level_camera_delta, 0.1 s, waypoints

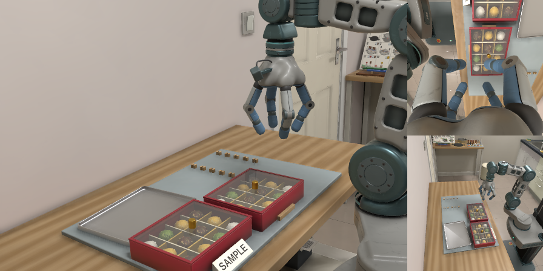R 153 295 971, -2 100 1, -14 -2 99, 60, tips 0 -40 157, 39 0 158, 0 39 157, -40 0 157. Base. Camera 520, -1 30 95, 100 5 0

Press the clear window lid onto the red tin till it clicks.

R506490495499501498501i500500500m500500500r500500500 B500500499
